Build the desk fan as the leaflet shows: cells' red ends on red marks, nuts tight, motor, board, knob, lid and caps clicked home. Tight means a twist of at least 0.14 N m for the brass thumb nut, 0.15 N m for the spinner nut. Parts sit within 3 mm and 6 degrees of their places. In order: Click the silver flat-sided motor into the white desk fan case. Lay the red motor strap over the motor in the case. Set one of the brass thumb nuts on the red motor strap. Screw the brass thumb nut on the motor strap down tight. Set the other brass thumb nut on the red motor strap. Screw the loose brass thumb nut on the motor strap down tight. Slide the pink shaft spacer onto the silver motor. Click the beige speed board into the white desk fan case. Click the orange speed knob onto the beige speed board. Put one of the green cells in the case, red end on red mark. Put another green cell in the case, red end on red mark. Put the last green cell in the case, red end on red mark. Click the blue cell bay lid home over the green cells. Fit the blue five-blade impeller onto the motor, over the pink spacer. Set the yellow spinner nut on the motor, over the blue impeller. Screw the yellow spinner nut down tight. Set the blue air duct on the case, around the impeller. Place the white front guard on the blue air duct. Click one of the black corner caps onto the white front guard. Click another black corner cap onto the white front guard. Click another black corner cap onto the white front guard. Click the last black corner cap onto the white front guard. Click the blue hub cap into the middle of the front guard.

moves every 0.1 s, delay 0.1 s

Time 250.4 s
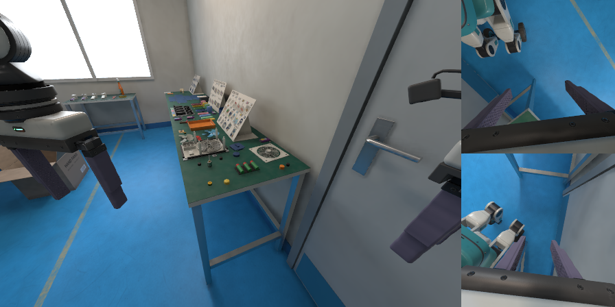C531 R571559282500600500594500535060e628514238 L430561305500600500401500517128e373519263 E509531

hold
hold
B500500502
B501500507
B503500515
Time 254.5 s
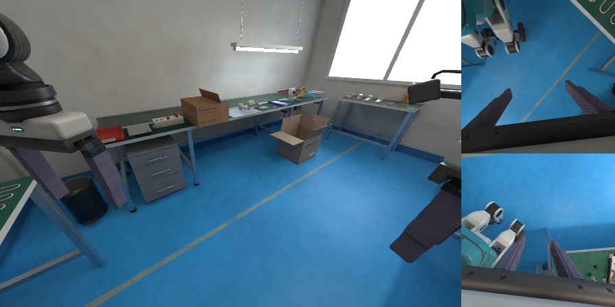C531 R571559282500600500594500535060e627514238 L430561305500600500401500517128e373519261 E509531

B531500485
B537499482
B542499480
L501500501 B546499478
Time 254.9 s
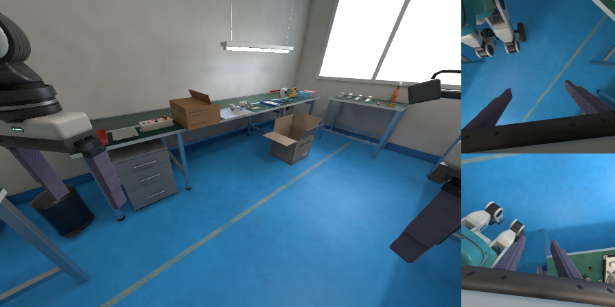C531 R571559282500600500594500535060e627514237 L430561305500600500401500517128e373519259 E509531

R500500500 B550499475
B555499473
B559498472
B562498470
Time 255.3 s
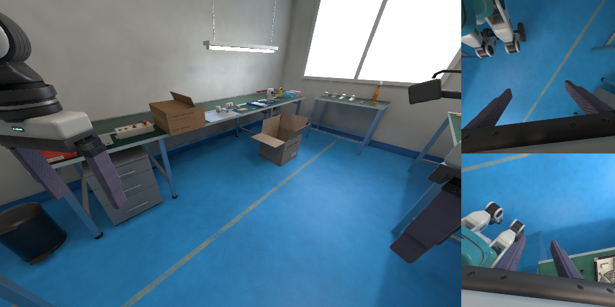C531 R571559282500600500594500535060e627514236 L430561305500600500401500517128e373519258 E509531

B565498468
B567498467
L500500501 B569498466
B571498466
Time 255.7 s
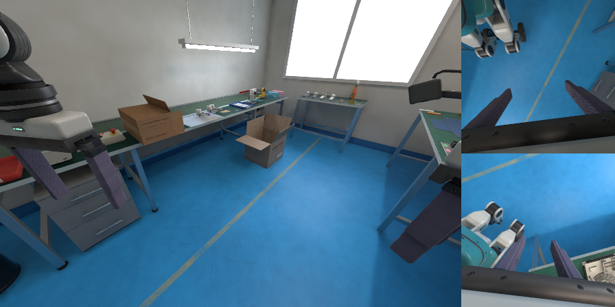C531 R571559282500600500594500535060e627514236 L430561305500600500401500517128e372519257 E509531

B572498465
B573498465
B573497465
B572497465
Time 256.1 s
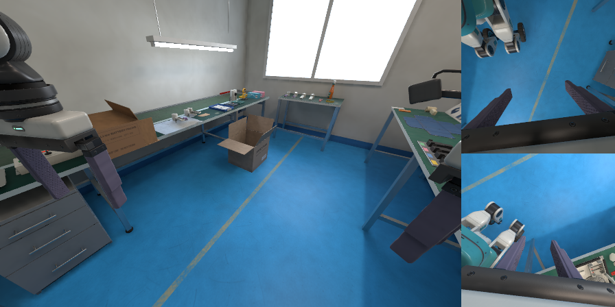C531 R571559282500600500594500535060e627514236 L430561305500600500401500517128e372519257 E509531

B571498465
B570498466
B568498467
B565498468
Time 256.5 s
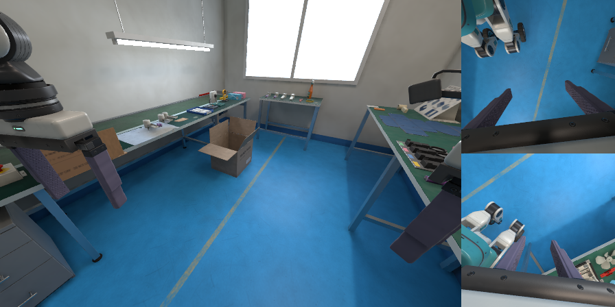C531 R571559282500600500594500535060e627514236 L430561305500600500401500517128e373519257 E509531

B563498469
B560498471
B556499473
B551499475
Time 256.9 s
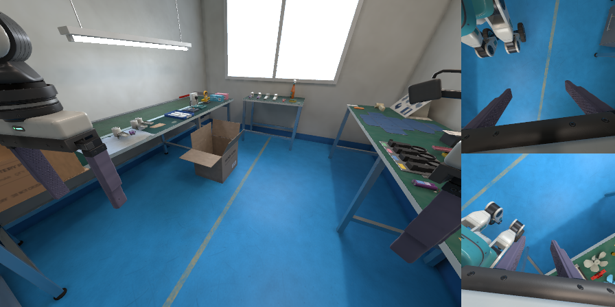C531 R571559282500600500594500535060e627514236 L430561305500600500401500517128e373519258 E509531

B547499477
B543499479
B538499481
B532500484
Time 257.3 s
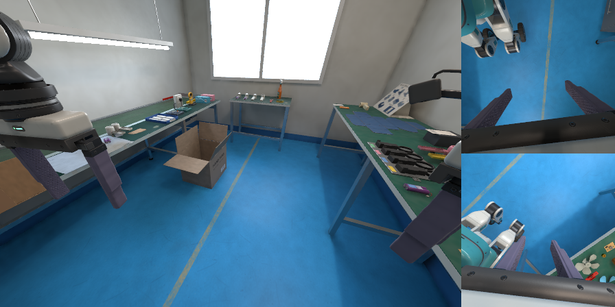C531 R571559282500600500594500535060e627514237 L430561305500600500401500517128e373519259 E509531

B527500487
L499500499 B521500490
B516500492
B510500495
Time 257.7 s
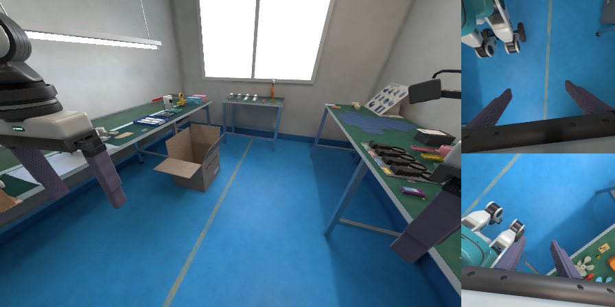C531 R571559282500600500594500535060e627514237 L430561305500600500401500517128e373519261 E509531

hold
B501500497
B502500492
B505500485
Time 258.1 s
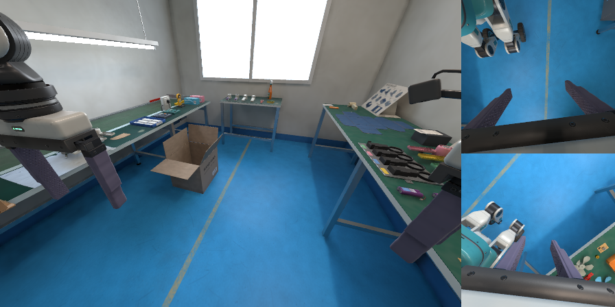C531 R571559282500600500594500535060e628514239 L430561305500600500401500517128e373519262 E509531

B508500478
B510500472
L501500500 B511499467
B513499462
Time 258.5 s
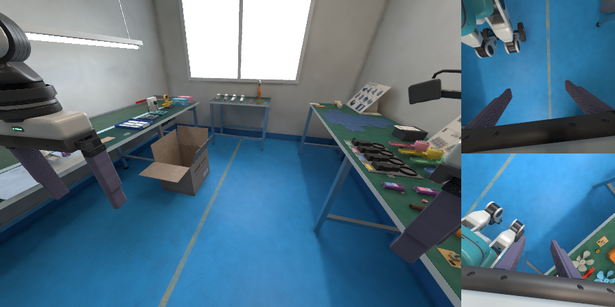C531 R571559282500600500594500535060e627514239 L430561305500600500401500517128e373519260 E509531

B515499456
B516500451
L500500501 B518500446
R501500499 B519499441
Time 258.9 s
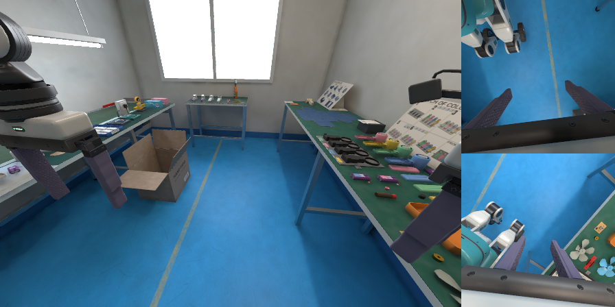C531 R571559282500600500594500535060e627514240 L430561305500600500401500517128e372519259 E509531

B521498437
L501500500 B522498433
B523499429
B524499426
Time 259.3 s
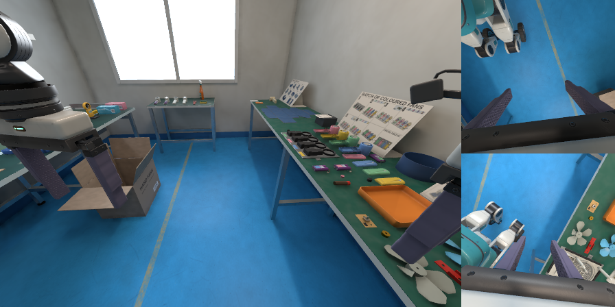C531 R571559281500600500594500535060e627514240 L430561305500600500401500517128e372519258 E509531

B525498424
B526498421
L501500500 B527498419
B527498418
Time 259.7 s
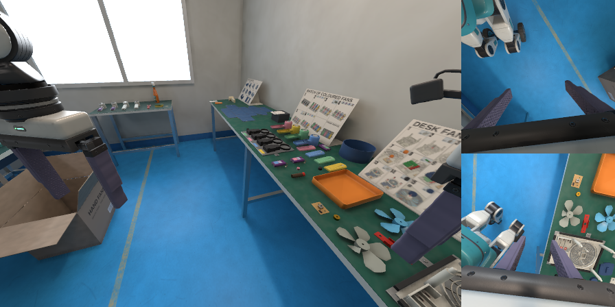C531 R571559281500600500594500535060e627514240 L430561305500600500401500517128e372519257 E509531

B528498417
B528498416
B528498416
B527498416
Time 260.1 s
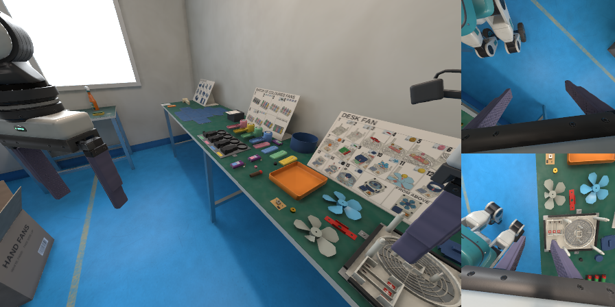C531 R571559281500600500594500535060e627514240 L430561305500600500401500517128e372518257 E509531

B527498417
B527498418
B526498420
B526498422
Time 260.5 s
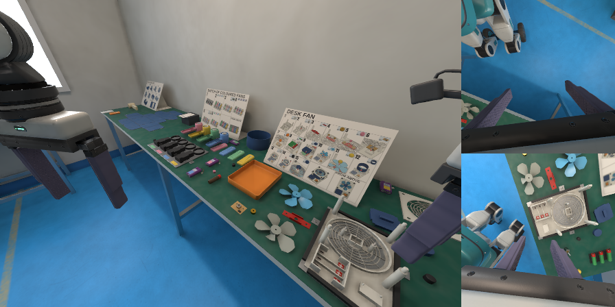C531 R571559281500600500594500535060e627514240 L430561305500600500401500517128e372518257 E509531

B525498425
B524498428
B522498432
B521499435
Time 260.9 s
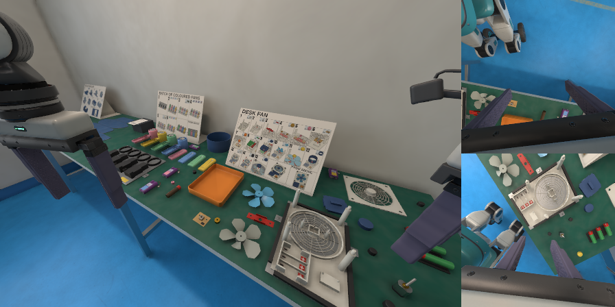C531 R571559281500600500594500535060e627514240 L430561305500600500401500517128e372518258 E509531

B520499439
B519499444
B517499449
B515500453
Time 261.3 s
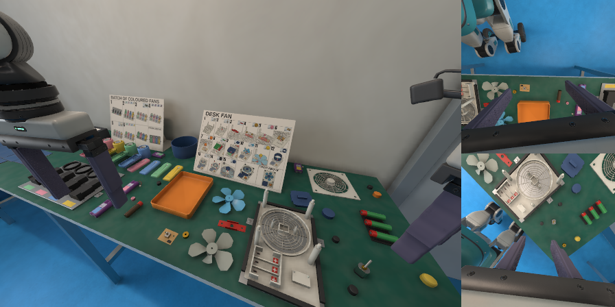C531 R571559281500600500594500535060e627514239 L430561305500600500401500517128e373518259 E509531

B513500458
R499500500 B512500464
B510499471
L499500500 B508500476
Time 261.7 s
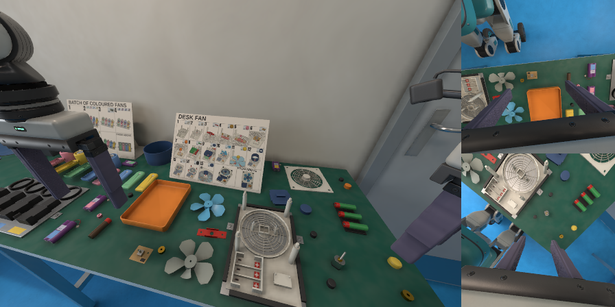C531 R571559282500600500594500535060e627514239 L430561305500600500401500517128e373518261 E509531

B506500482
R499499500 L499500499 B504500488
hold
R500500500
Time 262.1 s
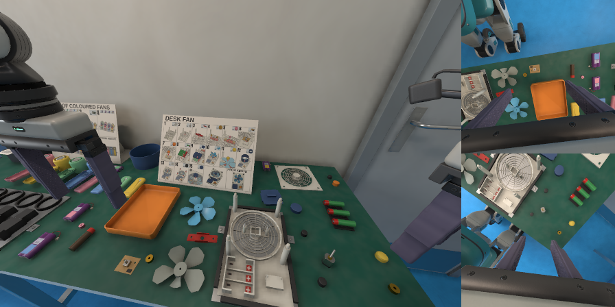C531 R571559282500600500594500535060e628514238 L430561305500600500401500517128e373519262 E509531

hold
hold
hold
E498504
E488522
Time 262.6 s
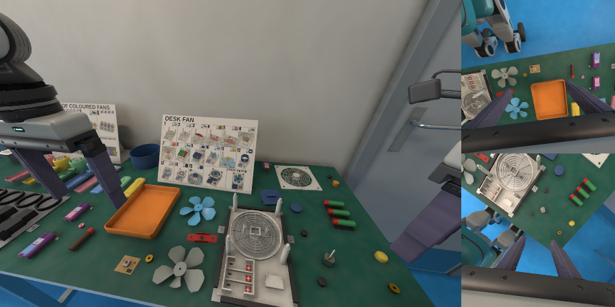C531 R571559282500600500594500535060e628514238 L430561305500600500401500516128e374519263 E509531

E474547
E464565
E465562
hold
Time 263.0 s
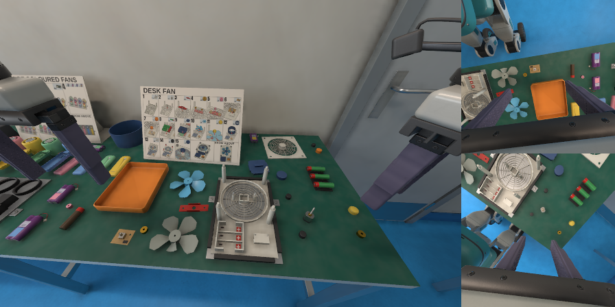C542 R564555290500600500589500545060e626510253 L422557299500600500400500506128e370515250 E503542

hold
hold
hold
hold
hold
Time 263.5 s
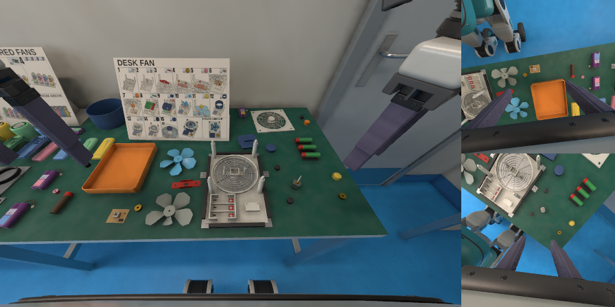C548 R561553295500600500587500550060e624508262 L418555295500600500400500500128e369513244 E500548

hold
R498508504500514500484
R496516509500528500500
R496518510500532500500
R497515509500533500500e498498502
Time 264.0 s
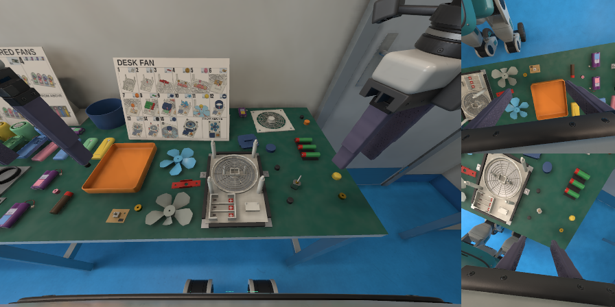C548 R560558297500600500597500525054e624508263 L418555295500600500400500500128e369513244 E500548

R497514507500533500500e498497501
R497513507501533500500e498499502
R497513507501533500500e499500502
R497513507500534500500e498499503
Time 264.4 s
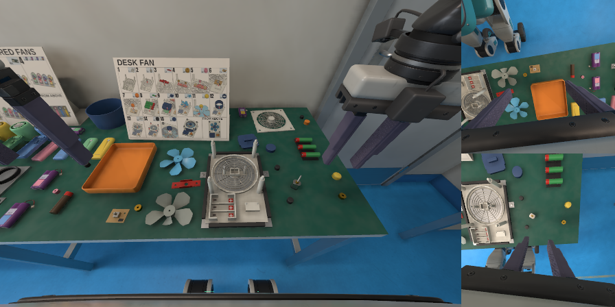C548 R558564301500600500597500475044e623508264 L418555295500600500400500500128e369513244 E500548

R497512507500534500500e498499503
R497512507500533501500e498499502
R497512507501533501500e497498502
R498511507501533500500
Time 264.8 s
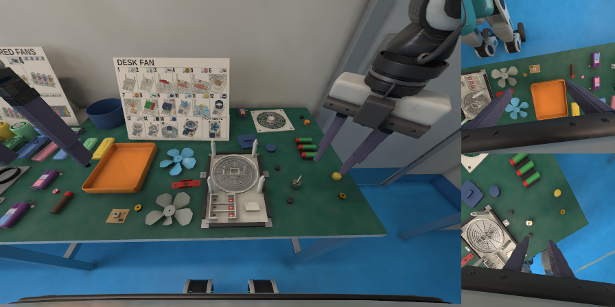C548 R557569304500600499572500431044e622507265 L418555295500600500400500500128e369513244 E500548

R498511506500533500500
R497512506500534500500
R497513507500534500500
R497513507500533500500e496497504
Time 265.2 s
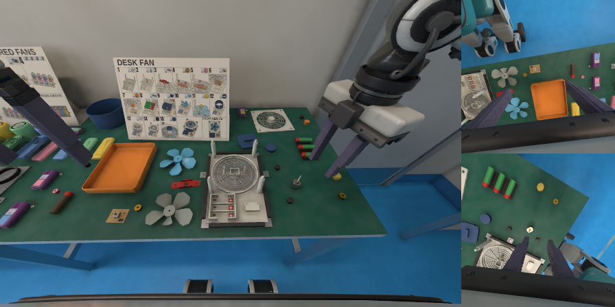C548 R556575307500600500528500404044e620507267 L418555295500600500400500500128e369513244 E500548

R497513507500533500500e495496504
R497513508501533500500e496498504
R497515508501533500500e495499506
R497517508500532500500e495500507
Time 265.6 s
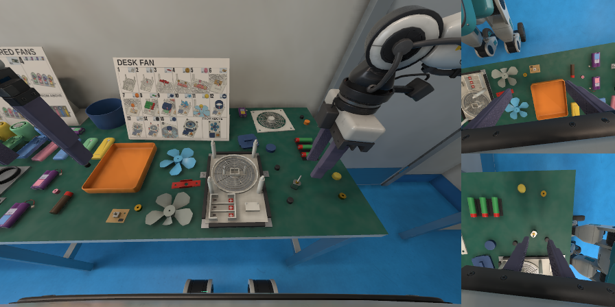C548 R555581310500600500478500402044e618506269 L418555295500600500400500500128e369513244 E500548

R497519508500526500500e495502507
R497519507501519500500
R498512504501510500500
hold
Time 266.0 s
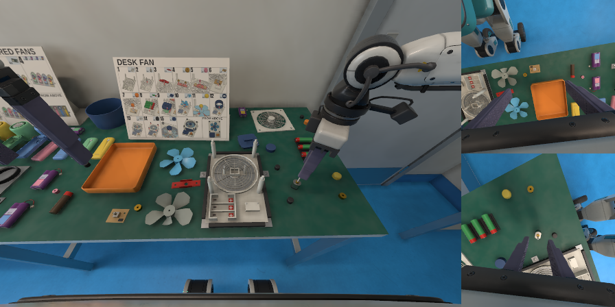C548 R553588313500600500446500416044e615506273 L418554295500600500400500500128e370513244 E500548

hold
hold
R500511501500500501488
R499524501
R499532500
